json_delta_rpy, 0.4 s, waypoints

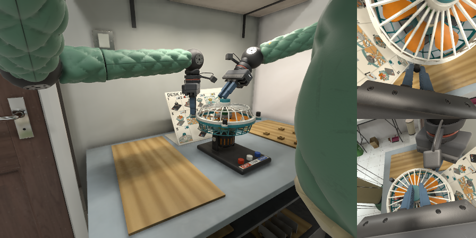R 673 -111 1049, -14 71 -69, 98 19 0, 14. L 732 -1 981, 0 1 -100, -86 51 0, 15. Base. Camera 66 250 1139, 93 -26 -26, -28 -96 -3

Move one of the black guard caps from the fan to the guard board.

{"right": {"position": {"x": -4.6, "y": 0.6, "z": -17.6}, "rotation": {"roll": -1.4, "pitch": 0.2, "yaw": 0.1}}, "left": {"position": {"x": -0.1, "y": -0.6, "z": 22.6}, "rotation": {"roll": -0.1, "pitch": -0.1, "yaw": 0.0}, "grip": 0.00}, "base": {"forward": 0.0, "left": 0.1, "turn_left": 0.0}}
